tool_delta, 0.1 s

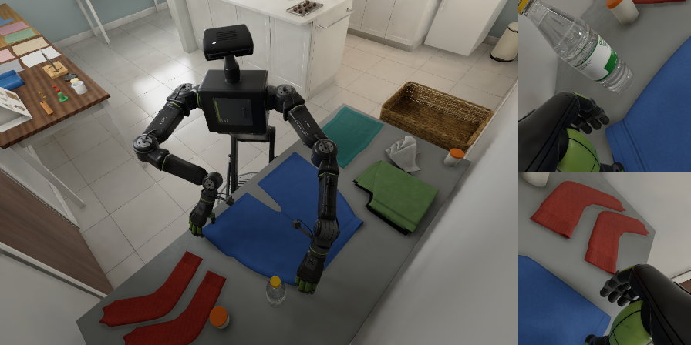R -279 975 501, -1 100 0, -60 -1 -80, 54, tips 15 12 125, 21 81 125, 4 82 125, -12 82 122, -27 84 109. L 107 977 293, 9 99 -6, 59 0 81, 55, tips 15 -12 124, 21 -81 125, 4 -82 125, -12 -83 122, -27 -84 110. Base. Camera 1822, -5 78 63, 100 6 0

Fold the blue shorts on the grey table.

R499500509500500500501t500500500i500501500m500500500r500500500l499501500 L502498510500500500501t500500500i500500500m500500500r500500500 B500500500
